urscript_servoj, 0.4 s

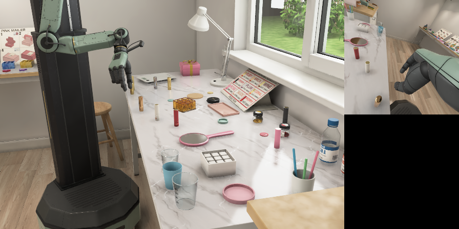R joints -63 -22 119 -45 -102 114, 327 130 140, 26 7 -96, 58 -81 9, 20, tips 20 29 149, 20 84 150, 8 52 90, -13 48 80. Torso joints 779. Base. Camera 1695 -602 553, -76 55 -34, 59 80 -3
servoj([-1.1012, -0.3847, 2.0758, -0.7822, -1.7861, 1.9850])
rq_move(211)
set_thumb([0.020, 0.029, 0.149])
set_index([0.020, 0.084, 0.150])
set_middle([0.008, 0.052, 0.090])
set_ring([-0.013, 0.048, 0.080])
set_torso([0.779])
set_base([0.000, 0.000, 0.0000])

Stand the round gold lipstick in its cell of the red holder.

servoj([-1.2533, -0.4327, 2.0162, -0.7239, -1.6535, 2.2036])
set_thumb([0.019, 0.029, 0.149])
